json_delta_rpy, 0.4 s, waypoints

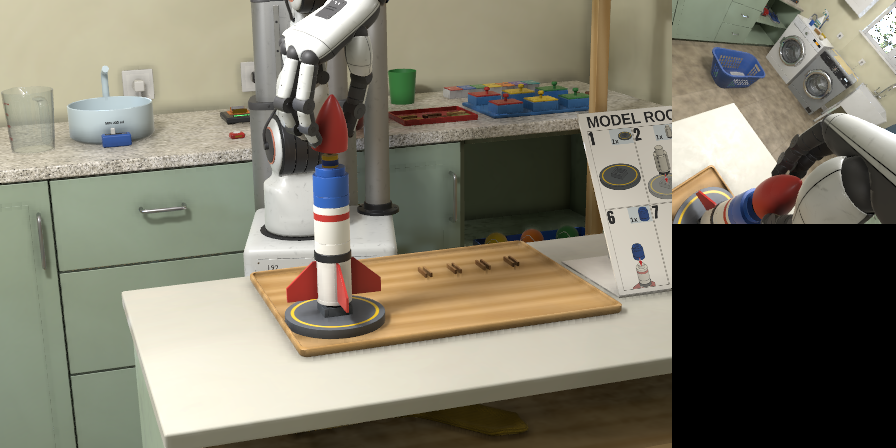R 658 73 299, -11 -6 -99, 57 -82 -2, 41, tips 21 33 177, 34 96 178, 9 94 178, -14 61 79, -31 59 72. Base. Camera 2207 110 602, -96 -2 -28, -1 100 -3

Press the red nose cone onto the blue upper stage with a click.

{"arm": {"position": {"x": 1.0, "y": 1.9, "z": -19.9}, "rotation": {"roll": -0.1, "pitch": 0.2, "yaw": -0.4}, "grip": 0.19, "thumb": {"thumb_x": 2.1, "thumb_y": 30.7, "thumb_z": -8.2}, "index": {"index_x": -2.3, "index_y": -16.4, "index_z": -4.6}, "middle": {"middle_x": -0.4, "middle_y": -14.0, "middle_z": -5.1}, "ring": {"ring_x": -0.2, "ring_y": 0.4, "ring_z": -0.6}, "little": {"little_x": 0.6, "little_y": -0.1, "little_z": 0.1}}, "base": {"forward": -0.1, "left": 0.2, "turn_left": 0.0}}
